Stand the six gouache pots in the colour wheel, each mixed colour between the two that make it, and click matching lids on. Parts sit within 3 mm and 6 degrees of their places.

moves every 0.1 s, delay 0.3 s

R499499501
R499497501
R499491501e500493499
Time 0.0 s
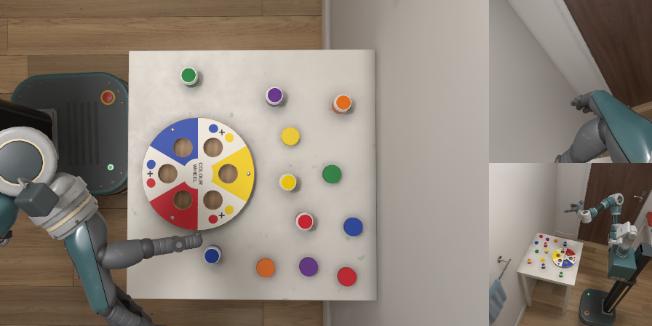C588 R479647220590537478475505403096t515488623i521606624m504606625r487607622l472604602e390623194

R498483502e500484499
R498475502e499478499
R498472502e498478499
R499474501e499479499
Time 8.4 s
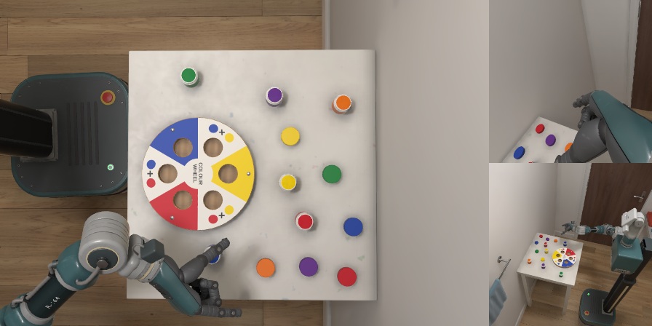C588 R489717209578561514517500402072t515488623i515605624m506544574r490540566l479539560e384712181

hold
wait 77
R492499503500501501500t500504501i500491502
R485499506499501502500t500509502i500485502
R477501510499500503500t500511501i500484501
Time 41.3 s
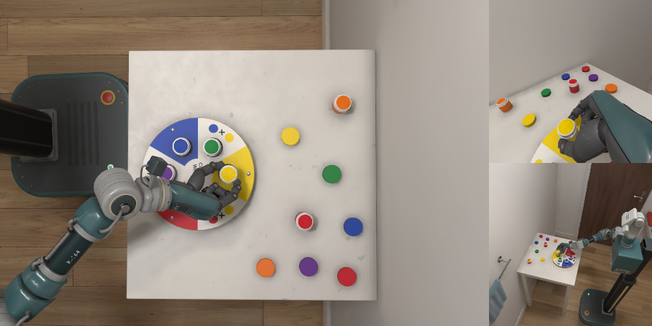C588 R486748253551569552569502428018t515523624i515568625m506544564r490541557l479540552e385720188

R500503502501500499500
R500507502
R500511501500499499500
R499512500
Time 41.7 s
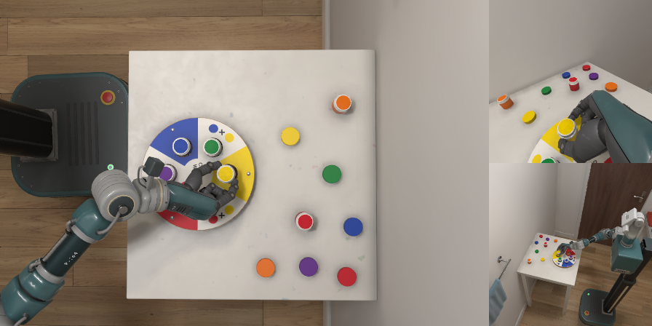C588 R485749253551569552570502429019t515523624i515568625m506545563r490543556l478541551e384720188

R499511501
R499508501
R499504501
hold
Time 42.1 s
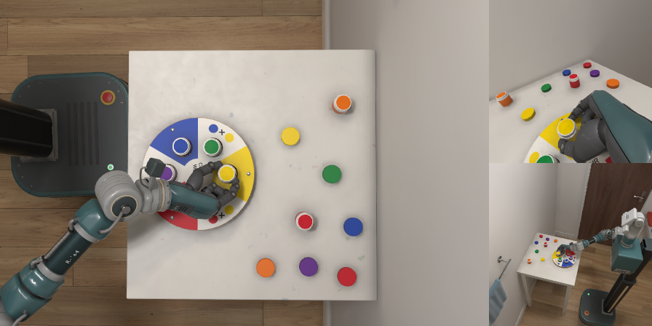C588 R485754253551568553571502429019t515523624i515568625m506545563r490543556l478541551e382721189

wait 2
Rt501509498i502491498
R499498501t499500500i500499500
Rt500499500i500501500
Rt500499500i499502500
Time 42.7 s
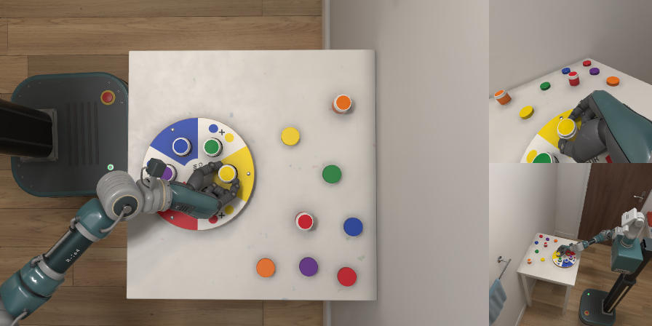C588 R485755253551568553571502429019t515523624i515568625m506545563r490543556l478541551e382722189

R500498501t501498500i500502500
R500496501t500497500i500502500
R500490501t500492500i500508500m500499504r500499504l500500502
R501484502500501500500t500493500i500509500m500498507l500499503
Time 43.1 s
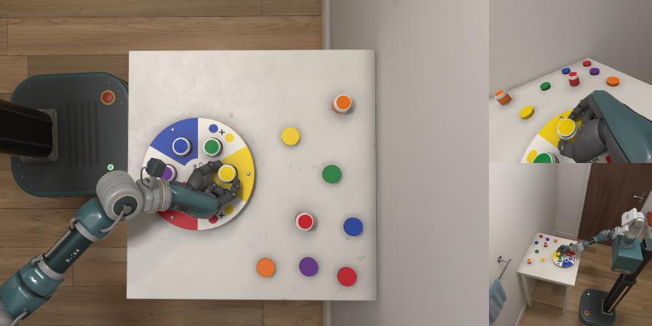C588 R485755253551568553571502429022t515521624i514571625m506545563r490543556l478541551e382722189

R512481508500502499500m500498507r500498507l501498506e516501505
R524484516500503499500i501503500m500499507r500500504
R535490524500504500500m500500505r500501503l500500503
R540496527500505500500r500500502l500500502
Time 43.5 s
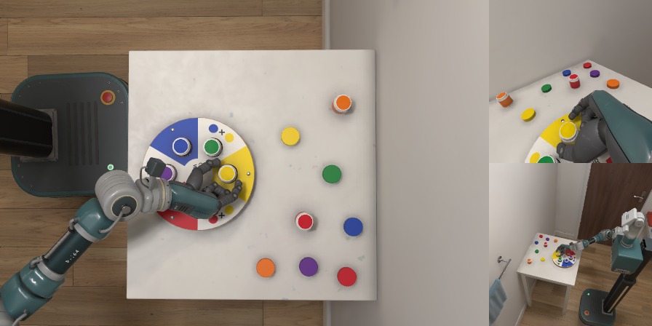C588 R485752253551568553570502429031t515515624i514577626m506544566r490542559l478541552e383722189

R542498528500506500500l500500502e538513541
R542499528500506500500l501499502e538508541
R543499528500505499500m500500501r500499501l500500501e538504542
R543500528500505499500r500499501l500500501e536501543
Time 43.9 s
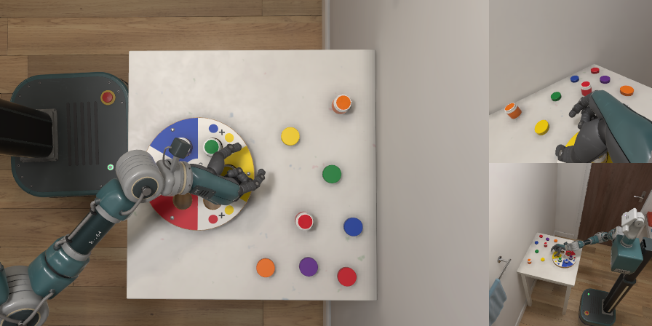C588 R498747261554567550567502425034t515513624i515580626m506543573r490542563l478540557e395727200

R543499528500506499500r500499501e535497544
R542499528500506500500r500500501e535492545
R542499528500506500500r500500501e534488545
R541499527500505499500e533485545
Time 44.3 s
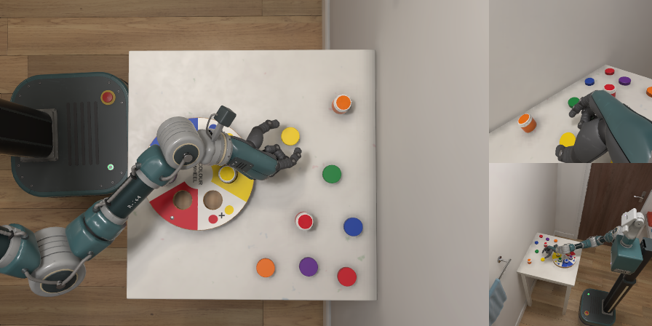C588 R516748272558567546561502421034t515513624i515580626m506543574r490541565l478539559e410729217

R536500524500505499500e528483540
R529501519499504499500
R518503512
R508504506500501500500
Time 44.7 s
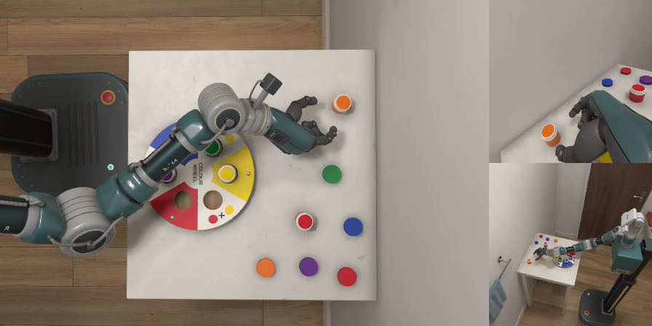C588 R534748283561567542555502416034t515513624i515580626m506543574r490540566l478539559e424725235

R502503502
hold
hold
hold
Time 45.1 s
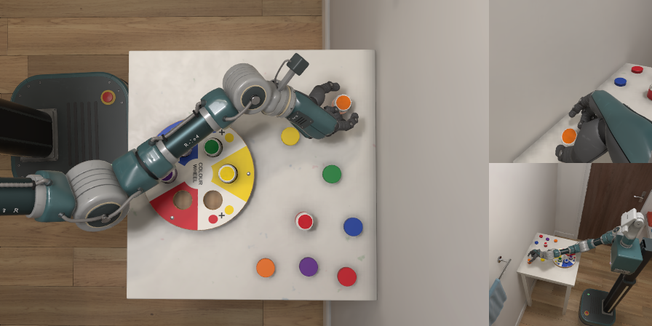C588 R543749288563567539552501414034t515513624i515580626m506543574r490540566l478539559e430720245

R498509501t500505500i500495500
R497517500
R497520500t500505500i500495500
R498514501t500504500i500494500
R499508501t500504500
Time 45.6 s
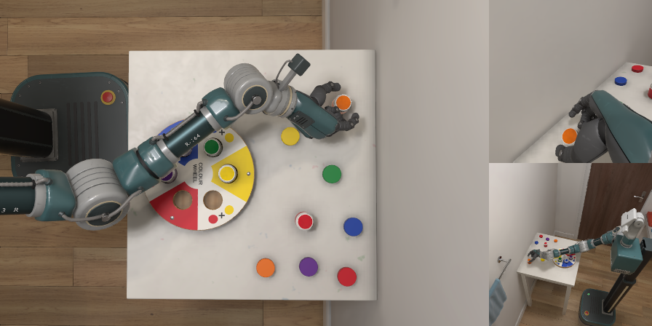C588 R543750288563567539552502414033t515514624i515579626m506543574r490540566l478539559e430720245

Rt500504500i500494500
R499500500t500504500i500494500
Rt500504500i500494500
Rt500501500i500498500
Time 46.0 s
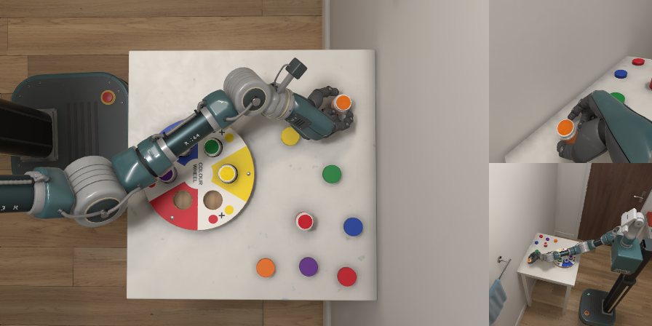C588 R542757288563567539552502414023t515519624i515572626m506543574r490540566l478539559e429721246

Rt501508499i501493498m500500499r500500499l501500499
Rt501515497i502487496m500500497r500500497l501500497
R499497501t501518496i502483495
R499492501m500500497r500500497
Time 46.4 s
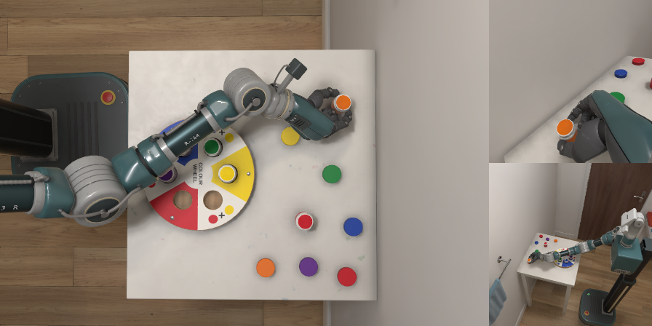C588 R542757288563567539552502414020t515521625i515569626m506543574r490540566l478539559e429721246

R498483500499501500500t501519495i502482495m500500497r500500497l500500498
R495474497m500500497l500500498
R486468491500501500500m500500497r500500497l500500498e497502483
R474469482500502500500t502517496m500500497r500500497l501501498e489508472
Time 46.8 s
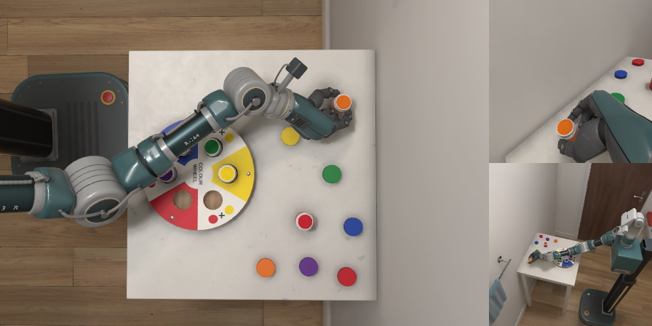C588 R542755288563567539551501414018t515523624i515568625m507543571r490540562l479539556e429721246

R463476475500503500500e482513467
R457485471500503500500m500500497r500501497l500501498e475516466
R455493469500503500500e471516466
R454497468500504500500e469514466
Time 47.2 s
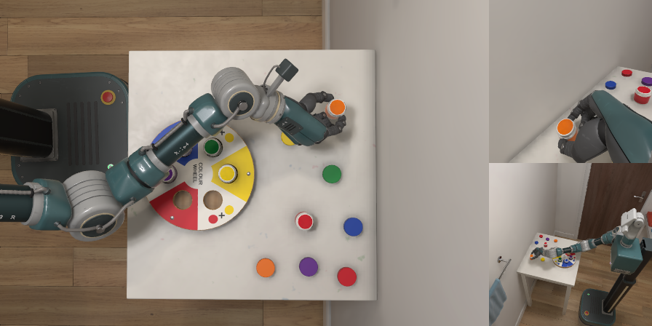C588 R536744283564567537549501413018t515523624i515568625m507543567r490540559l479540554e427723240

R454499468500504500500m500501498r499501499l500501499e467511467
R454500468500504500500e466509467
R454500468500504500500e465506468
R454501468500504501500m500501499r500501499l500500499e464504468
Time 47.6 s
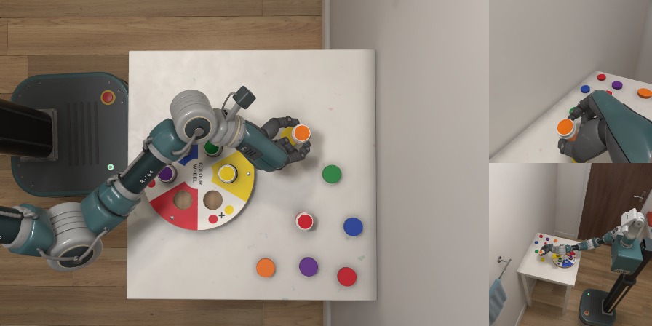C588 R518741270566567534545501411018t515523624i515568625m507543565r491541557l479541552e416729226

R454501468500504501500e463500468
R454501468500504500500e462498467
R455503469499504500500e460495467
R456506470499504500500e459492469
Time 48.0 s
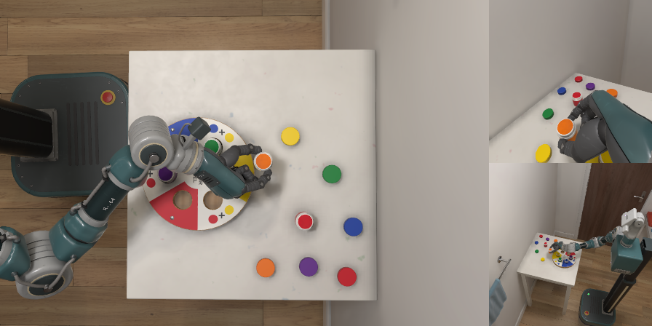C588 R500740257567568531540502408018t515523624i515568625m507545563r490542556l478542551e402732213

R462511474e462490473
R471516480500502500500e468491480
R483518488e479494488
R492515495
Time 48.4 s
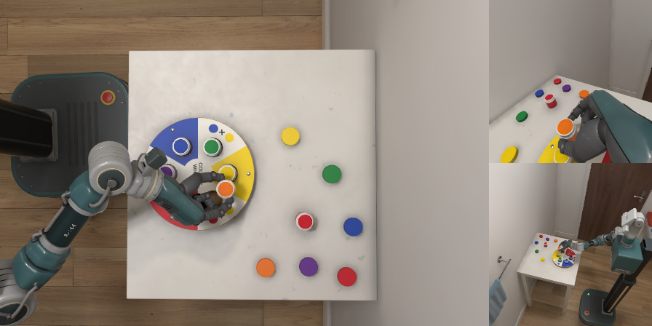C588 R482742244569568527535501406019t515523624i515568625m507545563r490542556l478541551e386730200

R497510500500501500500
hold
R499501501
hold
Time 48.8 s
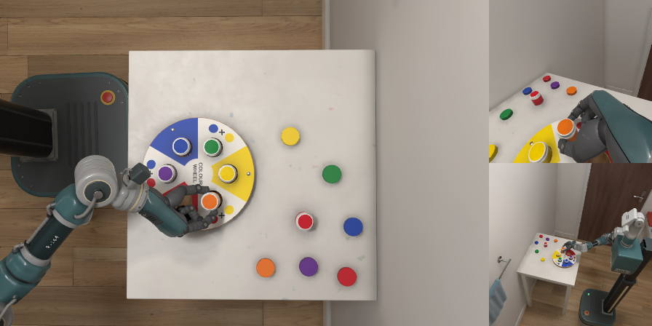C588 R476748239569568526534501406019t515523624i515568625m507545563r490542556l478541551e376728194

hold
R500503501500499501500
R500507501
R500510501
R499512501
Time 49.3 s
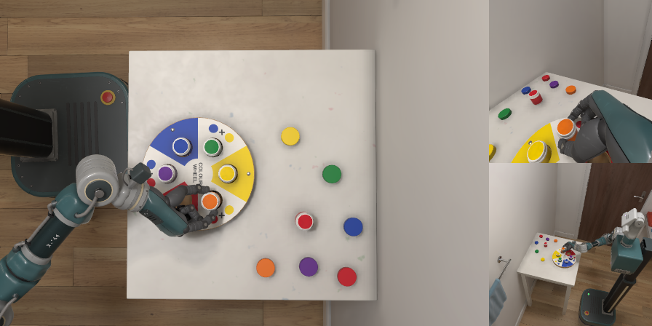C588 R476749239569568526533501406019t515523624i515568625m507545563r490542556l478541551e376728195

R499511501
R499508501
R499504501
hold
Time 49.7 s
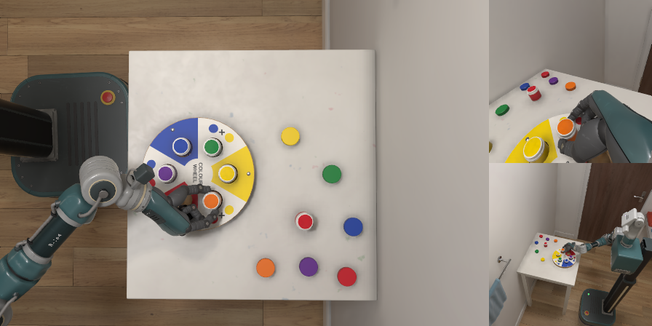C588 R477754240568568526534502406019t515523624i515568625m507545563r490542556l478541551e375728195

Rt501518496r500501500
hold
hold
R499499501t500509498i501491498
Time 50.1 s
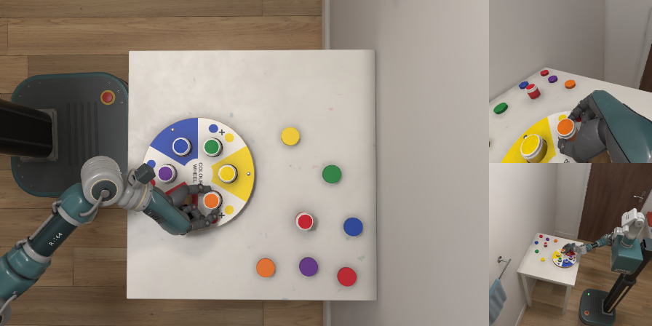C588 R477755240568568526534502406019t515523624i515568625m507545563r490542556l478541551e374729196

Rt500501500i500501500r500499500
R500498501t500499500
Rt500499500i500502500
R499497500t500498500i500501500
R499496500t500497500i500502500
R499490501t500492500i500508500m500499504r500499503l500499503e503495495
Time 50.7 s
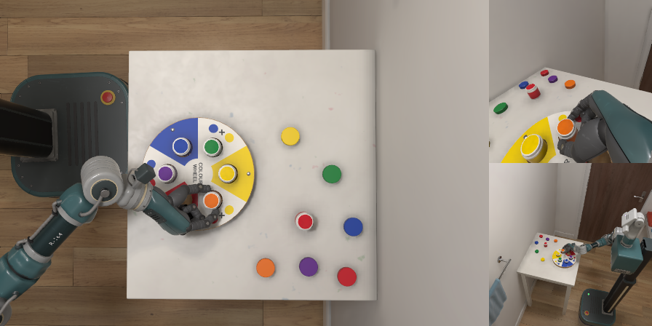C588 R477755240568568526534502406021t515521625i515570626m507545563r490542556l478541551e374729196

R502483501t500492500i500510500m500498507r500499504
R511476499500499499500t500495500m500498507r500499508l501498506
R521474496m500500507r500499506l500499504
R532477493500499499500l500500503
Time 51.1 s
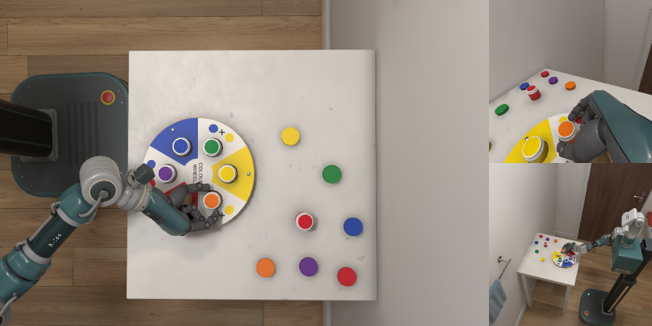C588 R477753240568568526534502406028t515516625i515575626m507544565r490541557l478541552e375728195

R539484491500499499500m500500503r500500502l500500502e527495500
R543491491500498498500m500500502r500500502e528495501
R543495490l501499502e526495503
R543499491501498498500l501500501e525496506
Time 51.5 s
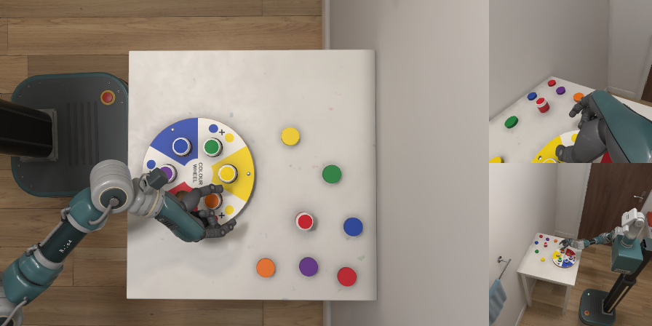C588 R487744237569568527535502406034t515513625i515581626m507544573r490540564l478540557e382727195

R543500491l501500501e525496507
R543503491500498498500l500500501e525496509
R541505490e524496510
R535510492500499499500e520497510
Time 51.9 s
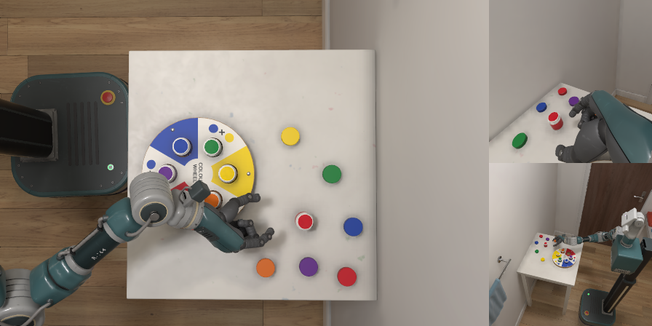C588 R505742233569566530538502407034t515513625i515581626m507544574r490540566l479539559e393725197

R527513494
R515513497500499499500
R505511499
R500506500
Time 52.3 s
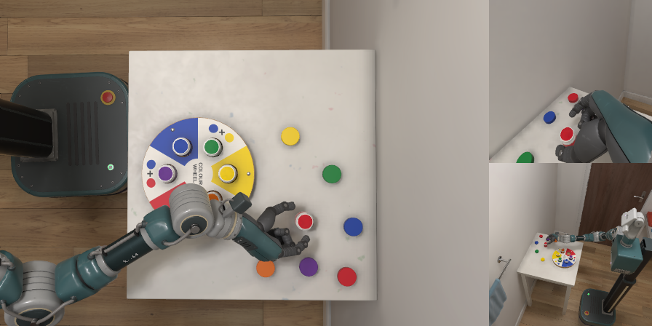C588 R521745230570565531539502408034t515513625i515581626m507544574r490540566l479539560e402724201

R499502501
hold
hold
R498508502500501500500t500505500i500495500
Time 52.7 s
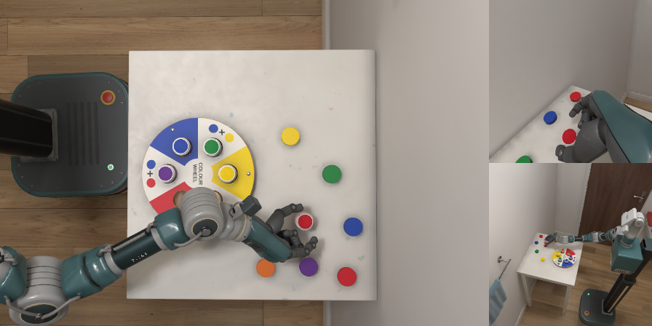C588 R523749229570564531540501408034t515513625i515581626m507544574r490540566l479539560e404724203

R498517502
R498520502t500505500i500495500
R499515501t500505500i500494500
R499508501t500504500i500494500
R499503501t500504500i500494500
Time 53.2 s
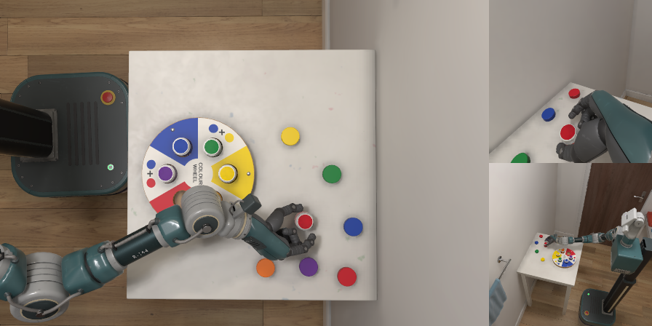C588 R523754229570564531539501408028t515517625i515576626m507544574r490540566l479539560e404726204

Rt500505500i500494500
Rt500505500i500494500
Rt500503499i500496499
Rt501510498i502490497m500500498r500500498l500500498
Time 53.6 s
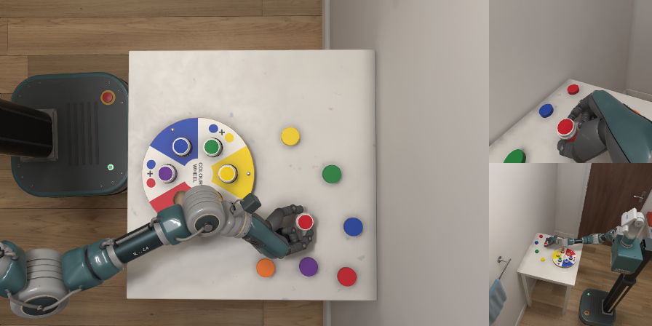C588 R523757229570564531539501408021t515521625i515570626m507544574r490540566l479539560e403727205

Rt501516496i502484495m500500497r500500497l501500497
R499497501t501518495i502483495
R499492501t501519495i502483495m500500497r500500497l501501497
R498483501500500500500m500500497r500500497e503494493
R495473501m500500497l500500498e502492489
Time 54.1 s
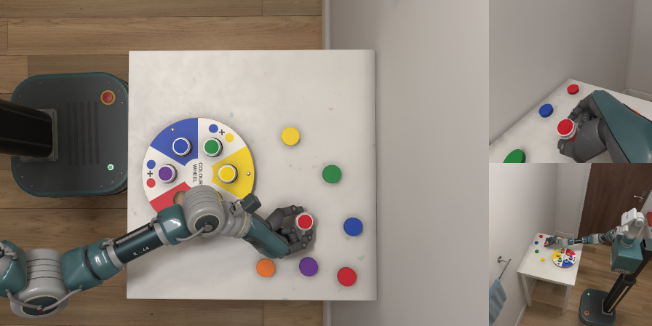C588 R523757229570564531539501408018t515522624i515568625m507544572r490540564l479539558e403727205

R487467502500498500500m500500497r500500497l500500498e496491483
R474466504500495501500e487490478
R463472506500493501500m500500497r500500497l500501498e478489473
R456480507500491500500e471489471
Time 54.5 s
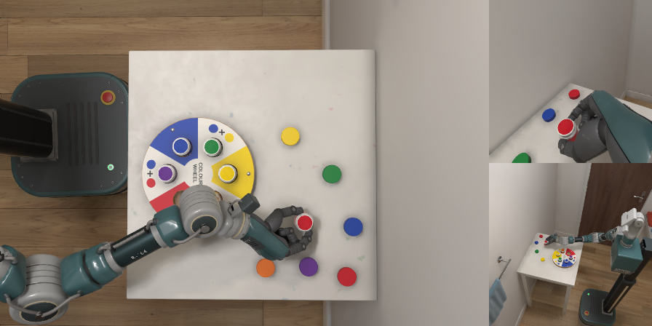C588 R522750229570564531539502408018t515523624i515568625m507544569r491540561l479540555e404725203

R452490508500491500500m500500497r499501498l500501498e466488470
R451495508501490500500e464485471
R450498509501490501500e464482472
R450500509500490501500m500501498r500501499l500501499e464479473
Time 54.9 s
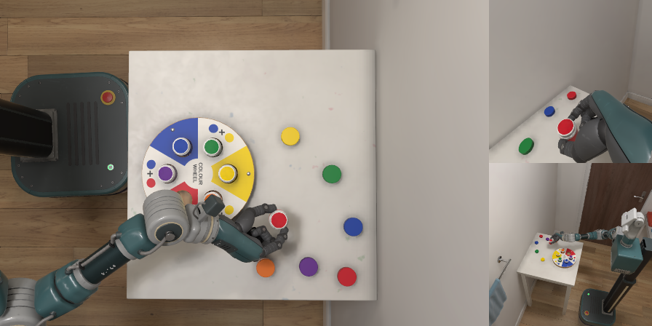C588 R507740232566565538548502413018t515523624i515568625m507544566r491540558l479540553e396721193

R450500509500491500500e465476474
R451501508500490500500
R451504508501490501500r500502499
R452508508501491501500
